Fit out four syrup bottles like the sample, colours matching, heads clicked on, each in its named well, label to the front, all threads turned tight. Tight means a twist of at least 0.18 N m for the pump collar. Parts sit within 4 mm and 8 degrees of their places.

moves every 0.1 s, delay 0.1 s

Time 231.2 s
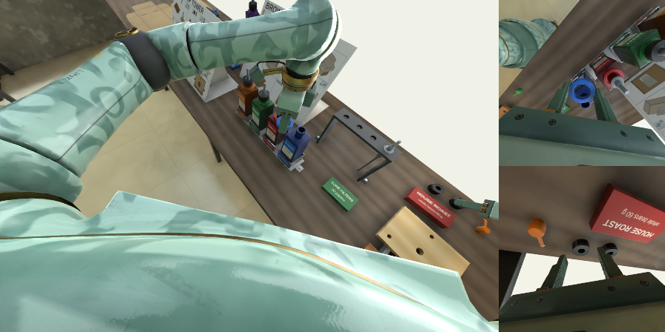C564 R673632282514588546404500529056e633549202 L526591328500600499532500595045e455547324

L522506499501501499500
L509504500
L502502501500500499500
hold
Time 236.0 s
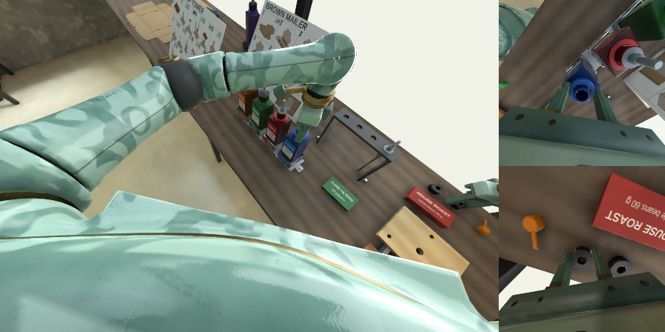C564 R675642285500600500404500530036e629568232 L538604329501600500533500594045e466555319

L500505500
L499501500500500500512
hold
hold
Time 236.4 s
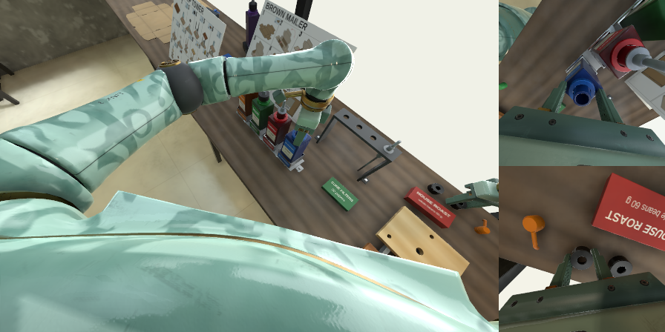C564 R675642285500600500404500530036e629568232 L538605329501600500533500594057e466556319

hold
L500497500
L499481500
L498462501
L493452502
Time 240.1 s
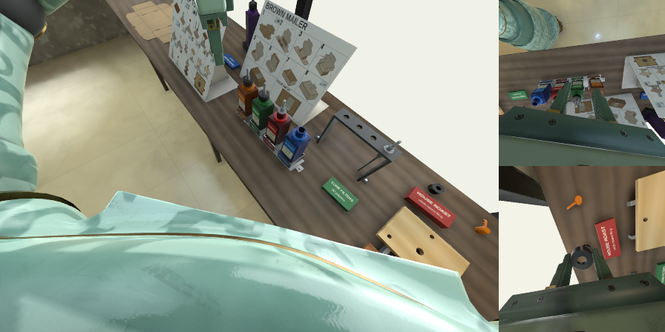C564 R670603286500600500422500438036e635552223 L480560352501600501471500596040e417524322

R474462510500464500500
R469467512500464501500
R464474515500465501500
R460482517500465501500
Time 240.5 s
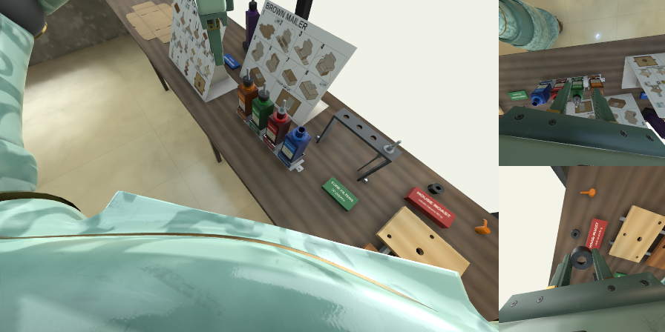C564 R659586291500600500467500406036e636547224 L480560352501600501471500596040e417524322

R457490518500464501500
R456496518500465500500
R455499518500465500500
R455499518500465501500e497502519
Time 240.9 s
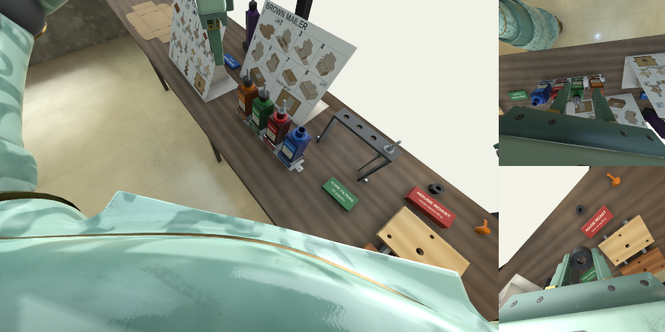C564 R640581298501600499521499402036e635549230 L480560352501600501471500596040e417524322

R455499518500465501500e498496518
R456499518501465501500e496498522
R456500518501465501500e495499523
R456500518500465501500e493499527
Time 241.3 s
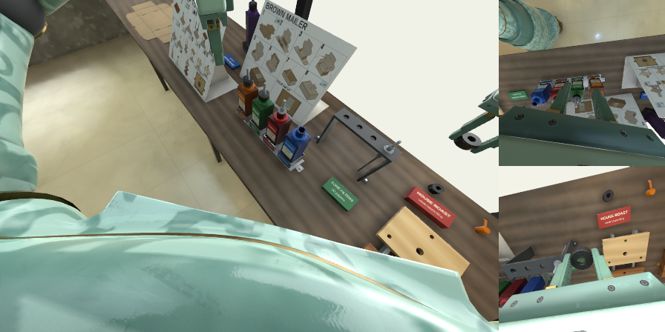C564 R621581306500600499569499427036e634550239 L480560352501600501471500596040e417524322

R456500518500465500500e491500529
R456500518500465500500e489500530
R456499518500465501500e487500531
R456499518500465501500e485499531
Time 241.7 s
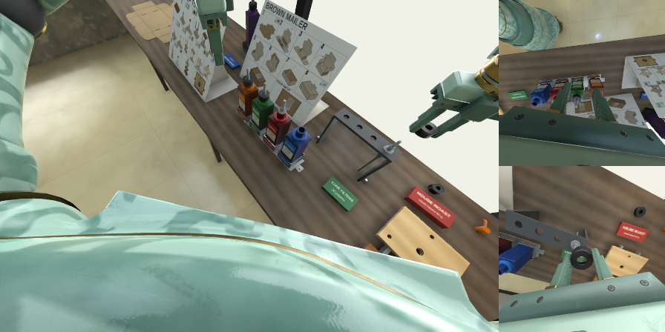C564 R599582315500600499598499480037e628549256 L480560352501600501471500596040e417524322

R456500517501465500500e482501531
R456500518501465500500e480502531
R456500518500465501500e478499532
R456500518500465501500e476500530
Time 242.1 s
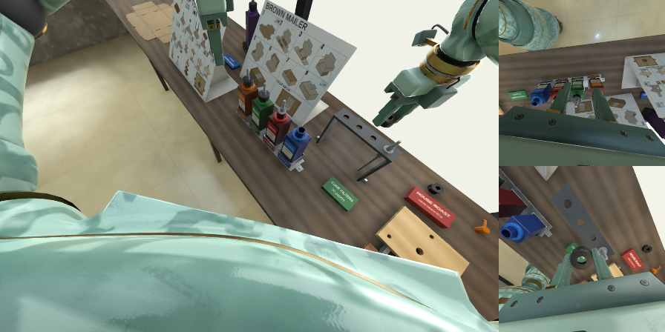C564 R581582322501600499596500528037e621549267 L480561352501600501471500596040e417524322

R456500518501465500500e472501530
R456500517501465500500e471500528
R456500517500465501500
R456501518500465501500e465503526
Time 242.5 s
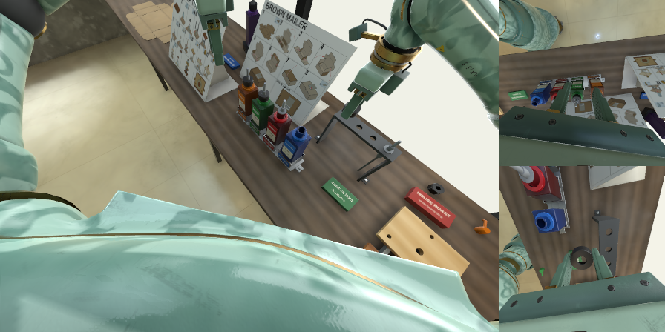C564 R562582330501600499568500574037e609549280 L480561352501600501471500596040e417524322

R456502518501466500500e462504524
R455502518501468500500
R453502518501476501500
R454503518501485501500
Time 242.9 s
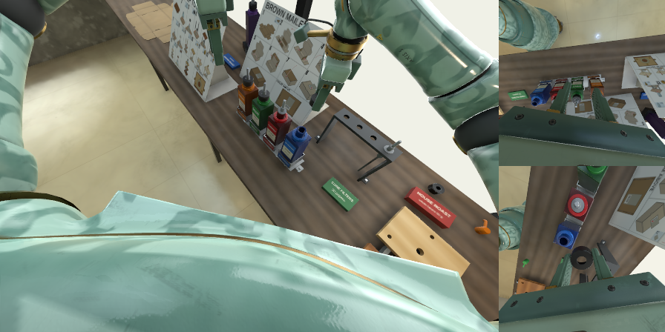C564 R542583338501600499522501598036e591550291 L480560352501600501471500596040e417524322

R465504515501493500500
R477505510
R489503505
R497501501
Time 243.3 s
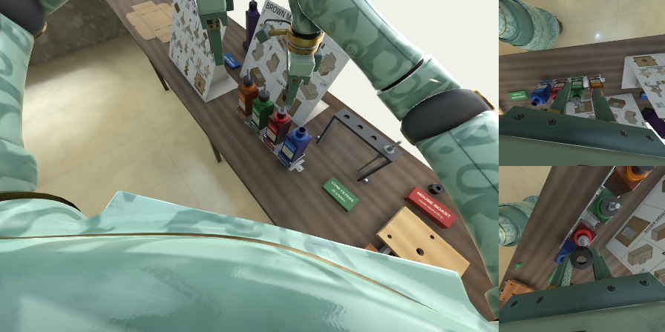C564 R525585345501600500507500600036e574552297 L480560352502600501471500596040e417524322

hold
hold
R500500500
hold
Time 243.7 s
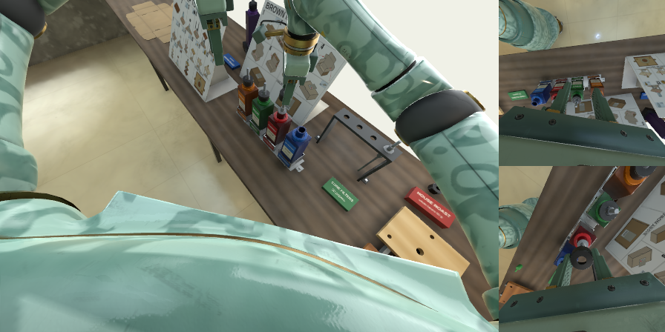C564 R525585345500600500508500600036e574552297 L480560352502600501471500596040e417524322

R500501500
R501505500
R501511501
R500520501
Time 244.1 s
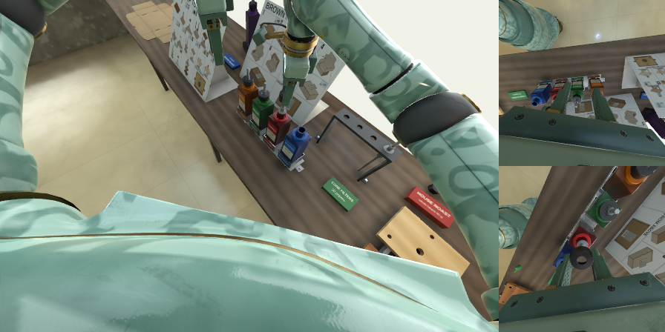C564 R525587345500600500508500600036e573553296 L480560352502600501471500596040e417524322

R499525500
R500522499500500500500e495520494
R500515499500504500500
R500507499500523500500
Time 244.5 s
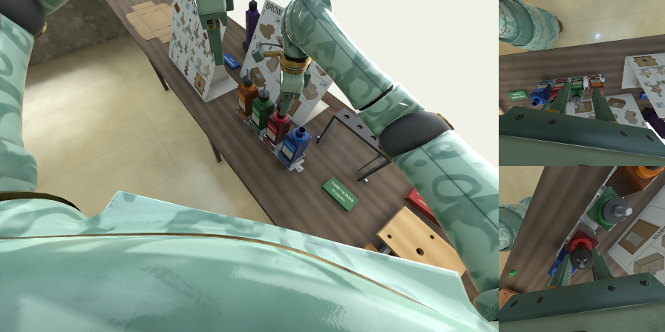C564 R525597346500600500509500600036e571561294 L480560352502600501471500596040e417524322

R500503499500543500500
R500502499500551500500
R500501499500553500500
R499501499500553500500
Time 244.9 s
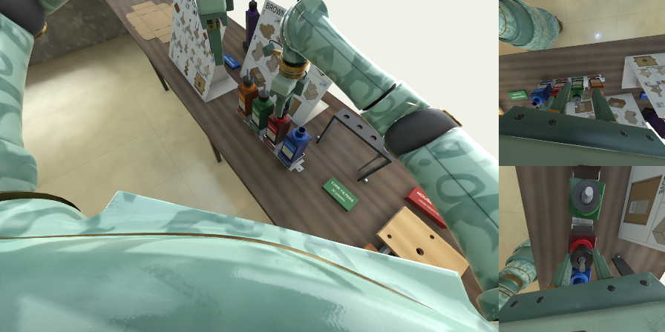C564 R525599345500600500567500574037e573560294 L480560352502600501471500596040e417524322

R499501499500553500500
R500501500500554500500e503494501
R500501500500553500500
R500501499500553500500
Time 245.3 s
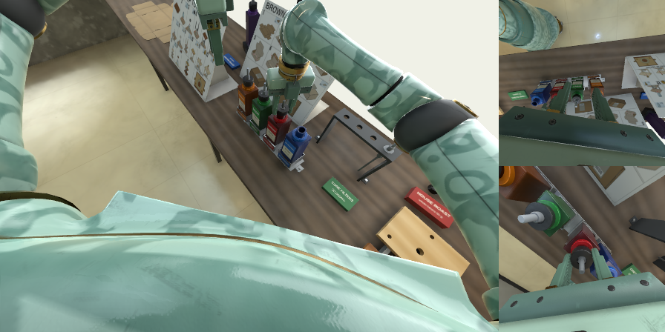C564 R525599346500600500600500502036e575556295 L480560352502600501471500596040e417524322

R500501499500554500500
R500502499500554500500
R500502499500554500500
R500502499500553500500
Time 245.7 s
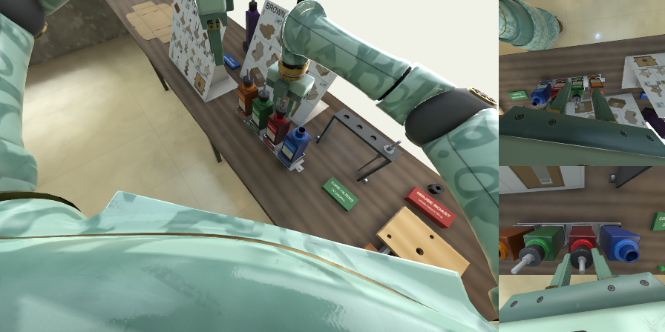C564 R525600346500600500569500428036e577551296 L480561352502600501471500596040e417524322

R500503500500553500500
R500502500500553500500
R500502499500554500500
R501502499499554500500
